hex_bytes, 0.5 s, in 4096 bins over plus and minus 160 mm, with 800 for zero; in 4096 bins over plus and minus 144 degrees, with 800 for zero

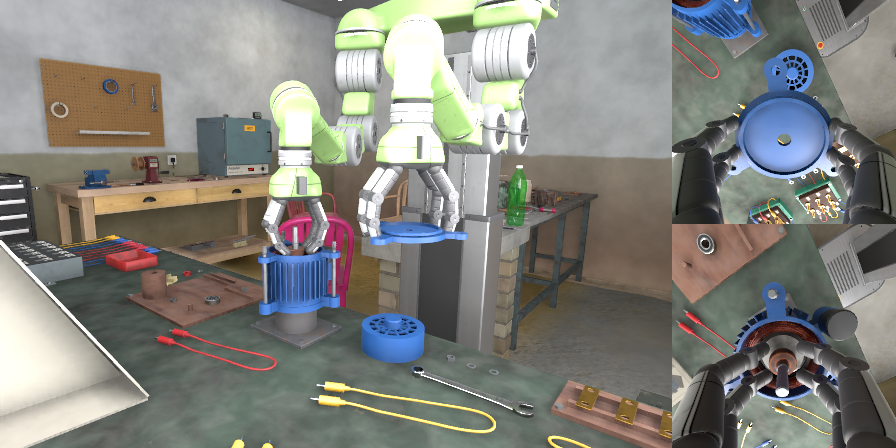R -73 192 795, 0 100 0, 94 0 34, 29, tips 18 -23 146, 18 22 146, -18 22 146, -18 -22 147. L 107 124 638, 0 100 0, 96 0 29, 97, tips 19 57 148, 18 -56 147, -18 -57 147, -18 58 147. Base. Camera 356, 0 18 98, 100 -1 0

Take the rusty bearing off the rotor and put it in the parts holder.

7FF7F9824800800800D4F8008337FF8007C87FF8007C87FF8008457FF80080080080080080059580080080080D7FF80080D80080080D7FF7F3800800800
